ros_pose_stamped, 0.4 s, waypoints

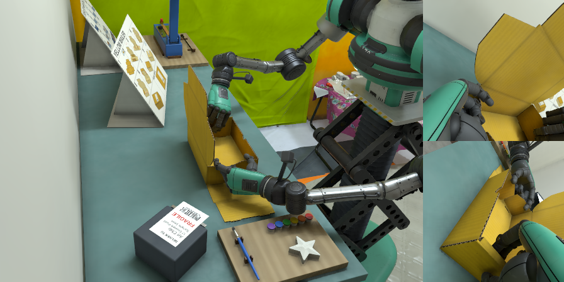R 539 -107 45, 37 1 -93, 3 100 2, 8, tips 15 30 123, 23 53 124, 6 53 124, -10 41 61, -21 40 56. L 548 96 67, -7 -98 -17, -100 7 1, 48, tips 19 -3 124, 16 -89 124, 7 -44 74, -10 -41 66, -21 -39 59. Base. Camera 866 865 689, -26 -79 -56, -96 29 4
right_pose: {position: {x: 0.5389, y: -0.1075, z: 0.0447}, orientation: {x: 0.019, y: 0.982, z: 0.009, w: 0.190}}
right_gripper: {position: 0.0081}
right_thumb: {thumb_x: 0.0146, thumb_y: 0.0296, thumb_z: 0.1234}
right_index: {index_x: 0.0227, index_y: 0.0528, index_z: 0.1242}
right_middle: {middle_x: 0.0063, middle_y: 0.0527, middle_z: 0.1237}
right_ring: {ring_x: -0.0097, ring_y: 0.0410, ring_z: 0.0614}
right_little: {little_x: -0.0213, little_y: 0.0399, little_z: 0.0557}
left_pose: {position: {x: 0.5481, y: 0.0958, z: 0.0666}, orientation: {x: 0.522, y: -0.557, z: 0.439, w: 0.474}}
left_gripper: {position: 0.0482}
left_thumb: {thumb_x: 0.0195, thumb_y: -0.0031, thumb_z: 0.1239}
left_index: {index_x: 0.0159, index_y: -0.0890, index_z: 0.1241}
left_middle: {middle_x: 0.0068, middle_y: -0.0437, middle_z: 0.0744}
left_ring: {ring_x: -0.0098, ring_y: -0.0405, ring_z: 0.0661}
left_little: {little_x: -0.0210, little_y: -0.0388, little_z: 0.0594}
base: {forward: 0.0000, left: 0.0000, turn_left: 0.000}

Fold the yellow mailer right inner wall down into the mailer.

right_pose: {position: {x: 0.5402, y: -0.1083, z: 0.0374}, orientation: {x: 0.019, y: 0.981, z: -0.036, w: 0.188}}
right_gripper: {position: 0.0000}
right_thumb: {thumb_x: 0.0175, thumb_y: 0.0493, thumb_z: 0.1178}
right_index: {index_x: 0.0217, index_y: 0.0458, index_z: 0.1222}
right_middle: {middle_x: 0.0056, middle_y: 0.0432, middle_z: 0.1204}
right_ring: {ring_x: -0.0098, ring_y: 0.0410, ring_z: 0.0609}
right_little: {little_x: -0.0213, little_y: 0.0399, little_z: 0.0550}
left_pose: {position: {x: 0.5483, y: 0.0972, z: 0.0577}, orientation: {x: 0.527, y: -0.552, z: 0.438, w: 0.475}}
left_gripper: {position: 0.0461}
left_thumb: {thumb_x: 0.0138, thumb_y: -0.0055, thumb_z: 0.1238}
left_index: {index_x: 0.0133, index_y: -0.0891, index_z: 0.1238}
left_middle: {middle_x: 0.0058, middle_y: -0.0437, middle_z: 0.0743}
left_ring: {ring_x: -0.0099, ring_y: -0.0403, ring_z: 0.0663}
left_little: {little_x: -0.0216, little_y: -0.0387, little_z: 0.0594}
base: {forward: 0.0000, left: 0.0001, turn_left: 0.000}
